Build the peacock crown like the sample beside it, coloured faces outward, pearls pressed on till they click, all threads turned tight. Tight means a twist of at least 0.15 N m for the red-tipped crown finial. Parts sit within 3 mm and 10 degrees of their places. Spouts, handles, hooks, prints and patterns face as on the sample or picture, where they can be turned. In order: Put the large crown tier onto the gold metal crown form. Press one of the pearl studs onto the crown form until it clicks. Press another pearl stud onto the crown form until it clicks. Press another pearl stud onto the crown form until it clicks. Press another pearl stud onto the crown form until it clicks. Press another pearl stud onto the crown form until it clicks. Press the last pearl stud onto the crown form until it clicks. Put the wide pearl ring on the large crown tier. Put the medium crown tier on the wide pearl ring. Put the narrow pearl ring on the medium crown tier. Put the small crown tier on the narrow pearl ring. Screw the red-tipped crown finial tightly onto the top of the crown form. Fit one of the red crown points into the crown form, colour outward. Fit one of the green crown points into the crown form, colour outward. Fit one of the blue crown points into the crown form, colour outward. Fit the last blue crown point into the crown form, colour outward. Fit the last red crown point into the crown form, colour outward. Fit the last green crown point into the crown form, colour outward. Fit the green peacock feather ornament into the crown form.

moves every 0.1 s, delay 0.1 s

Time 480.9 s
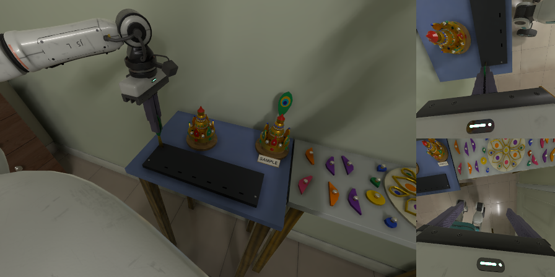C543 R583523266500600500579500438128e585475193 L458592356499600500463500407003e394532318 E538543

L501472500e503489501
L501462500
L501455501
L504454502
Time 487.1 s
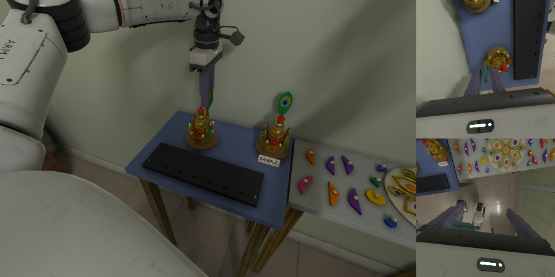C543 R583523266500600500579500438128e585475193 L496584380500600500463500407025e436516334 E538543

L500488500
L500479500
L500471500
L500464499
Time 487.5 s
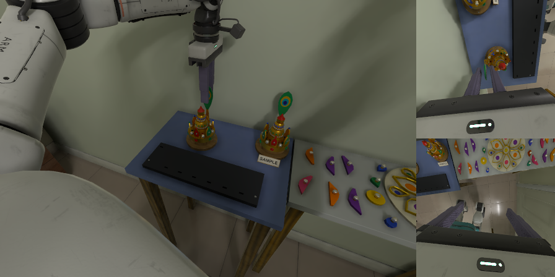C543 R583523266500600500579500438128e585475193 L496581380500600500463500407025e436514334 E538543

L499459498500500500540
L494459494500500500540
L488463487500500500540
L479474478500500500536
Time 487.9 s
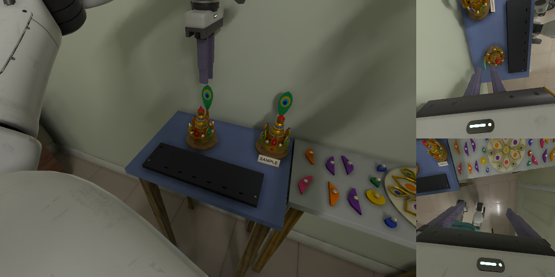C543 R583523266500600500579500438128e584475193 L494562379500600500463500407034e437508331 E538543

L471486470
L468493466e457501488
L468494466
L472495470
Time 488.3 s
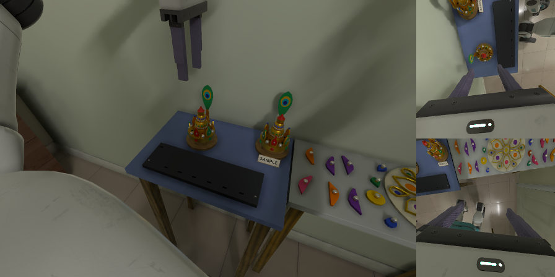C543 R583523266500600500579500438128e585475193 L483554367501600501463501407070e422507327 E538543

L477496475
L484498482
L490499489
hold
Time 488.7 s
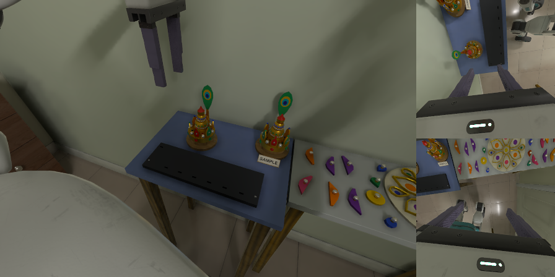C543 R583523266500600500579500438128e585475193 L474552356501600501463501407070e410510323 E538543

L499500499
hold
hold
hold
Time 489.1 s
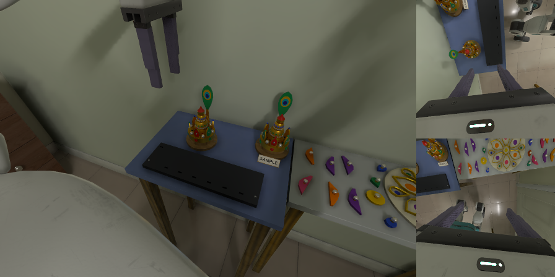C543 R583523266500600500579500438128e585475193 L472551354500600500463501407070e409511323 E538543

hold
hold
hold
hold
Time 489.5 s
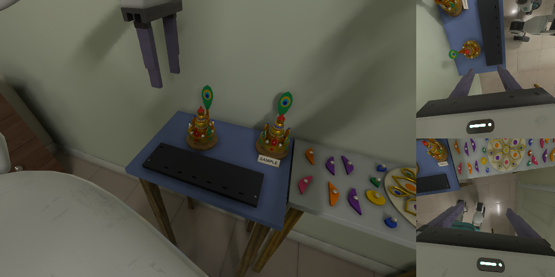C543 R583523266500600500579500438128e585475193 L472551354500600500463500407070e409511323 E538543

hold
hold
hold
hold
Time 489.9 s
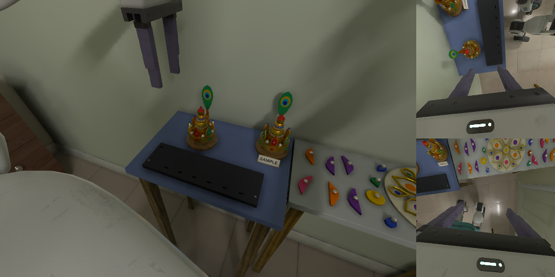C543 R583523266500600500579500438128e585475193 L472551354500600500463500407070e409511323 E538543

done
